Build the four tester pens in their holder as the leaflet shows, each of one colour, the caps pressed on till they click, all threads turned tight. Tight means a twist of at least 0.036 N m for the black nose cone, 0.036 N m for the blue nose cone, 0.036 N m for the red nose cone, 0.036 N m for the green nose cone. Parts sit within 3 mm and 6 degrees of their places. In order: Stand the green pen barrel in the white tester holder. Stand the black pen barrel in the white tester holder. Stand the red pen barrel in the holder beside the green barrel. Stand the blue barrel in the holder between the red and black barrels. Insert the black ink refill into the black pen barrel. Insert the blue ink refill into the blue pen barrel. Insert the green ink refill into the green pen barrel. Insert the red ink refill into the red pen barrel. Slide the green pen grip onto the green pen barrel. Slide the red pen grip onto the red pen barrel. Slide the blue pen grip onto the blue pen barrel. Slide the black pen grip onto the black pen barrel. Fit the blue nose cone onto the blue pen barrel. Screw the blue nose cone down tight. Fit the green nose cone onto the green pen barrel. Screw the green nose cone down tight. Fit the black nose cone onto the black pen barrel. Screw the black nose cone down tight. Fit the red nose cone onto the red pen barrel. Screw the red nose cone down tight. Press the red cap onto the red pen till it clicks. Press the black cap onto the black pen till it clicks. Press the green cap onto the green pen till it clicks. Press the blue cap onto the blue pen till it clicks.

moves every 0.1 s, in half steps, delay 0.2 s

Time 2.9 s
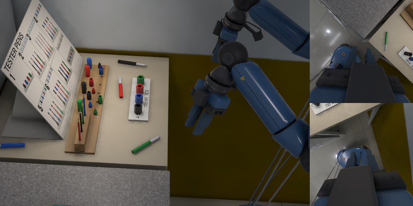C541 R554726579475597505519500598030e636702559 L531723490465591479448500585027e602704455

B539466525
B537468523
B534470521
B531473519
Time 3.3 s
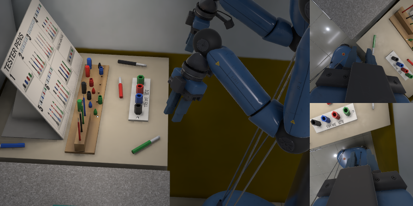C541 R533727592475597503511500599030e617702578 L517723501467591476441500581027e591704471

B526476517
B522480514
B517484511
B512489508
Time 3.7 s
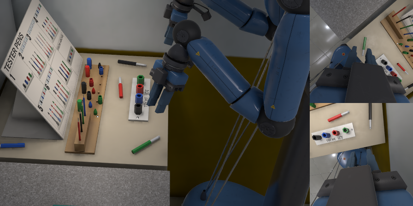C541 R517727600475597501506500600030e604702590 L506723508469591474437500577027e583704482

B506494504
hold
hold
hold
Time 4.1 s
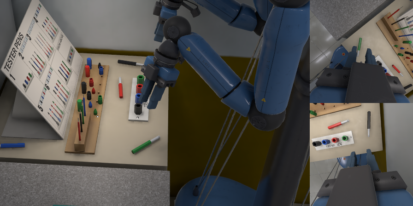C541 R511727603475597501504500600030e600702593 L503723511469591474435500576027e581704485

hold
hold
hold
hold
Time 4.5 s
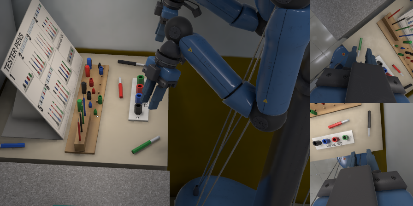C541 R512726602474597501504500600030e600702593 L503723510469591474435500576027e581704485

hold
hold
R502502499 L502502499
R500514500e500514500 L500514500e500514500
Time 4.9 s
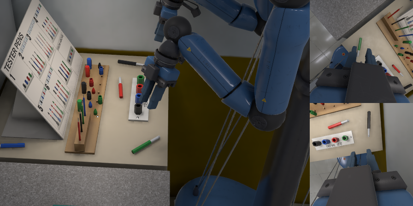C541 R512727603474597501504500600030e600702593 L503723511469591474435500576027e581704485

R498530501e498532501 L498530501e498532501
R498542501e500542500 L500542500e500540500
R500550500e504540500 L500550500e504540498
R502548499e504538500 L500548500e504540498
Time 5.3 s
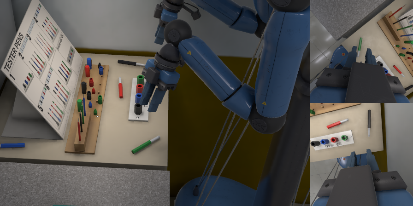C541 R512731603474597501504500600030e600708593 L503728511469591474435500576027e581710485

R500542500e502540499 L502542499e502540499
R500538500e500540500 L500538500e500540500
R500536500e498540501 L500536500e498540501
R500538500e500540500 L500538500e500540500
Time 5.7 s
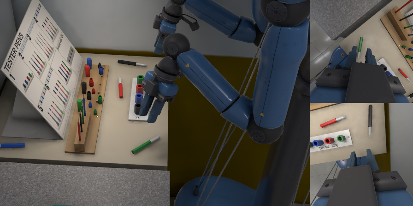C541 R512742603474597501504500600030e601716593 L503739510469591474435500576027e581719484

R500534500e498540501 L500534500e498540501
R500522500e494536501 L500522500e496536504
R500506500
hold
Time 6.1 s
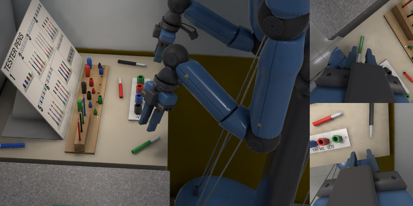C541 R512750603474597501504500600030e600725593 L503747511469591474435500576027e581727485

hold
hold
hold
L500512500497500504500
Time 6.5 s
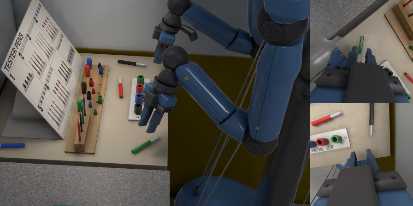C541 R512750603474597501504500600030e600726593 L503747511469591474435500576027e581728485

L500524500495500507500
L500540500490500512500
L502552499488500512500
L502544499492500511500
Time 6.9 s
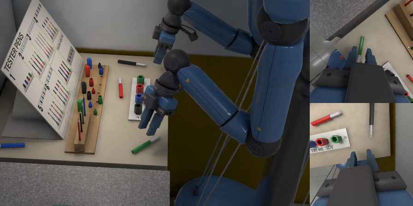C541 R512750603474597501504500600030e600726593 L503752511464588470435500576027e584727482

L500526500495500507500
L500512500
hold
hold
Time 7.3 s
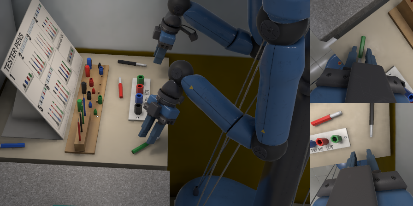C541 R512750602474597501504500600030e600726593 L503759510460585465435500576027e586727480

hold
L500500504
L501504506
L500508504
L500510500
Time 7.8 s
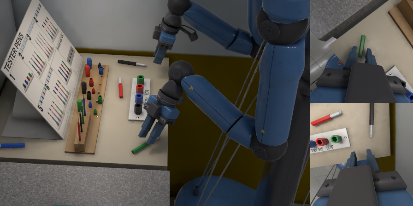C541 R512750602474597501504500600030e600726593 L503759511460585466435500576027e586727480

L500512500
L500516500
L500514500
L500508500
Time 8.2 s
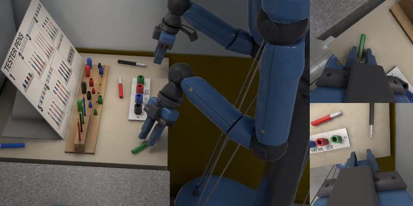C541 R512750603474597501504500600030e600726593 L503763511460585466435500576027e586727479

hold
hold
hold
L492500493
L484500486
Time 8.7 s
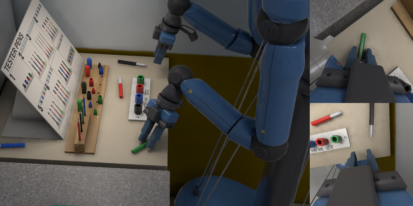C541 R512750603474597501504500600030e600726593 L503764511460585466435500576027e586727479

L488500490
hold
hold
L500498500500500500473
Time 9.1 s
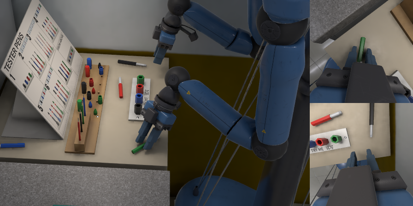C541 R512750602474597501504500600030e600726593 L501764509460585466435500576027e586727480

hold
hold
hold
hold
hold
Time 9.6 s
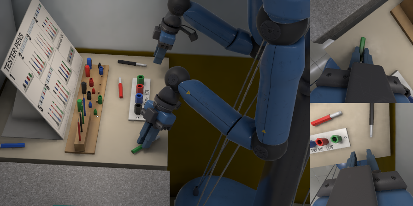C541 R512750603474597501504500600030e600726593 L501764509460585466435500576013e586727480

L502498499
L500486500502500499500
L500468504508498498500
L500448513520496495500
L497436526531492491500
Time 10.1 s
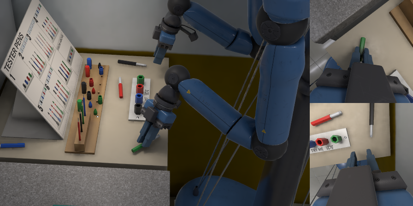C541 R512750603474597501504500600030e600726593 L501760510460586468435498576013e586727480

L495438554543488488500
L494446579550486484500
L492460591554484482500
L491474594555482480500
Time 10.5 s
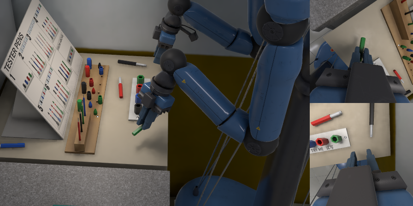C541 R512750602474597501504500600030e600726593 L500748519468594489429484569013e581728485

L492482593554482478500
L494482592553480476500
L495482589552480474500
L494482588551480472500
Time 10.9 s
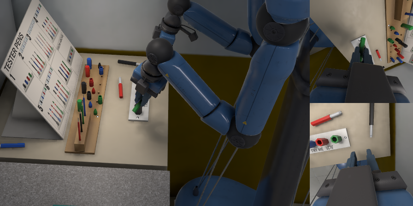C541 R512750603474597501504500600030e600726593 L498742542484594529416471545013e568727492

L492482589550478471500
L492482591549478469500
L492484596548480467500
L492490593547480468500
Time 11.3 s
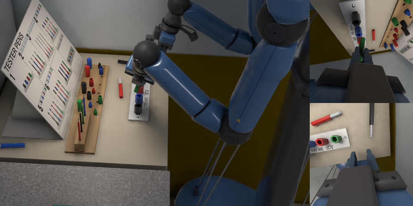C541 R512750603474597501504500600030e600726593 L497738559495582557406477524013e564727494

L493508577539484472500
L495524558531488476500
L498528532521490483500
L499526512513494491500
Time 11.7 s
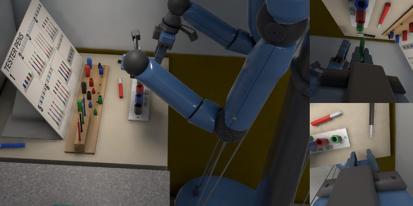C541 R512750603474597501504500600030e600726593 L495738577503560580400494507013e562726495

L501516502
hold
hold
hold
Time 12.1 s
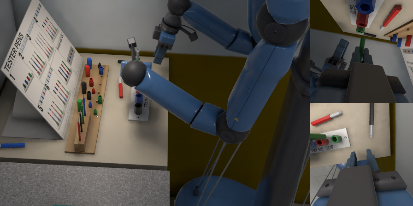C541 R512750602474597501504500600030e600726593 L495742580503553585400500504013e563727495

hold
L503504505
L507508510
L511510513498500501500
L512512512
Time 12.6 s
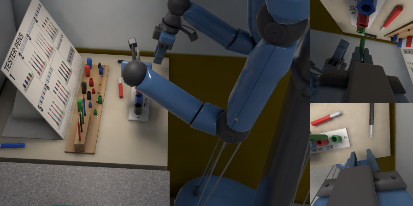C541 R512750603474597501504500600030e600726593 L496743581503553585400500504013e563727495

L510510511497502499500
L505506506
L502502504
hold
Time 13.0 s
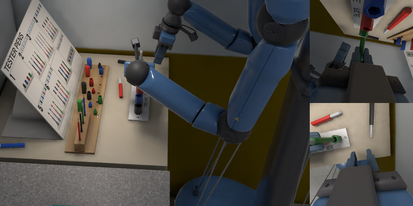C541 R512750603474597501504500600030e600726593 L498745583504555584400500505013e564727495

hold
L500502500
L501506502
L501512502
L500518500
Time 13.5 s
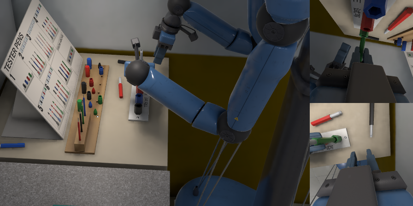C541 R512750603474597501504500600030e600726593 L498745584504555584400500504013e564727495

L500524500
L500526500
L500522500
L500516500
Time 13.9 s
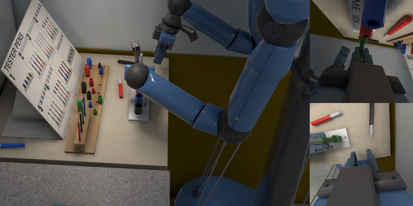C541 R512750602474597501504500600030e600726593 L498750584504555584400500505013e564727495

hold
hold
hold
R489498505500502504497 L500500500500500500517
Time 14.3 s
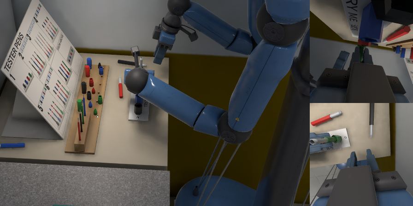C541 R512750603474597501504500600030e600726593 L498753584504555584400500505013e565727495

R479496512501504511500 L501498497
R465504520503506519500 L500492487499502503500
R451516527504508527500 L501484470497504508500
R440524532504512536500 L504484454491510522500
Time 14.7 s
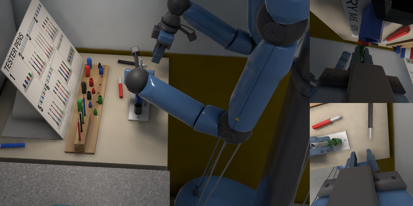C541 R509750605469595502506500600030e600725593 L498753583504555584400500505023e565727494

R435528536504514540500 L507490438484518535500
R444524532504512536500 L510494426477524545500
R456520524504510527500 L512500420473530549500
R470514517504506518500 L511504419468534549500
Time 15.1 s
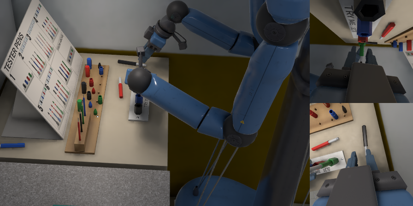C541 R495756612446584508515500599027e603725591 L499750572500562578403481516030e571728491

R481508512501502511500 L511504419466534548500
R492504506500502504500 L509504420465536546500
L509506420463538543500
L511506419460540540500
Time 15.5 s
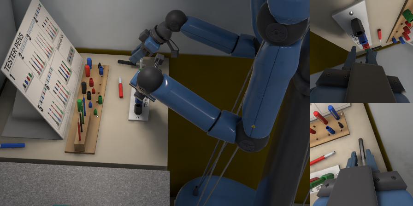C541 R490758615438577512518500598027e603725590 L501750556492576564420457542030e576728488

L512504416458540536500
L511504414455540531500
L511504410453542528500
L510504403452542524500
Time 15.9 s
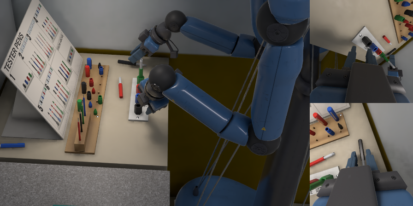C541 R489758615437577512519500598027e603725590 L504751537483588544453454575030e583727485

L513504400451540518500
L513502409456536511500
L510502421463528507500
L507502443475518503500
